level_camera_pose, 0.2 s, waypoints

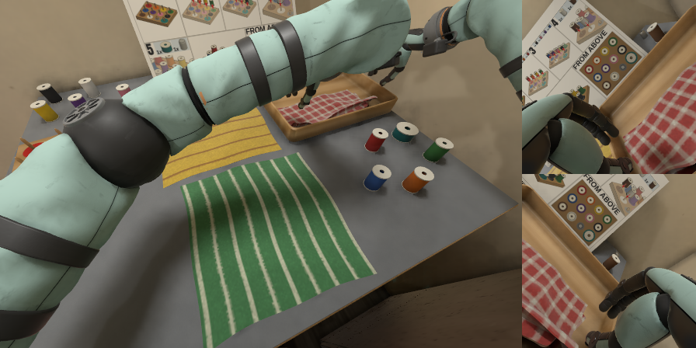R 273 234 461, -6 99 14, -40 -15 90, 25, tips 13 21 104, 17 58 105, 4 60 105. L 75 236 375, -6 99 14, 38 15 -91, 25, tips 13 -21 104, 18 -58 105, 3 -59 105. Base. Head 0 28. Camera 315, 0 80 60, 100 0 0
R568559365494599514460485590025t500500500i500500500m500500500 L519559344494599514538515409025t500500500i500500500m500500500 B500500500 E500500

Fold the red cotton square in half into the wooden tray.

R564560369496599511460489591025t500499500i500501500m500499500 L519561348496599511534511407014t501489497i500508498m500505499
